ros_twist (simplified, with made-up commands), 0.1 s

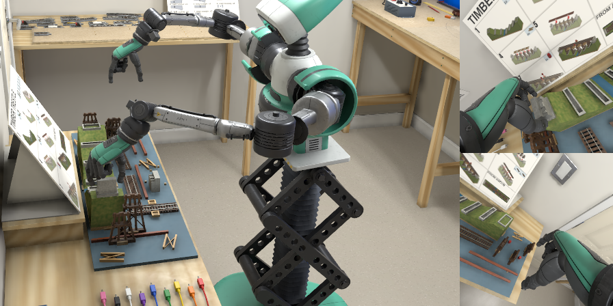R 503 -332 223, 0 0 -100, 100 -1 0, 58, tips 15 -5 125, 15 93 126, 6 43 75, -10 40 66, -21 39 60. L 632 210 151, -1 -2 -100, -100 -2 1, 37, tips 15 -10 124, 15 -82 125, 6 -44 73, -10 -41 63, -21 -39 57. Base. Camera 777 1657 981, -28 -84 -46, -96 29 6

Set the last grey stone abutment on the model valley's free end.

right_twist: {linear: {x: -0.019, y: 0.206, z: -0.017}, angular: {x: 0.00, y: 0.00, z: 0.00}}
right_gripper: {position: 0.045}
right_thumb: {thumb_x: 0.001, thumb_y: 0.038, thumb_z: 0.003}
right_index: {index_x: 0.000, index_y: -0.034, index_z: 0.002}
right_middle: {middle_x: 0.000, middle_y: 0.000, middle_z: 0.000}
right_ring: {ring_x: 0.000, ring_y: 0.000, ring_z: 0.000}
right_little: {little_x: 0.000, little_y: 0.000, little_z: 0.000}
left_twist: {linear: {x: -0.034, y: 0.009, z: 0.109}, angular: {x: 0.00, y: 0.00, z: 0.00}}
left_gripper: {position: 0.038}
left_thumb: {thumb_x: 0.000, thumb_y: 0.000, thumb_z: 0.000}
left_index: {index_x: 0.000, index_y: 0.000, index_z: 0.000}
left_middle: {middle_x: 0.000, middle_y: 0.000, middle_z: 0.000}
left_ring: {ring_x: 0.000, ring_y: 0.000, ring_z: 0.011}
left_little: {little_x: 0.000, little_y: 0.000, little_z: 0.000}
cmd_vel: {linear: {x: 0.000, y: 0.000}, angular: {z: 0.00}}
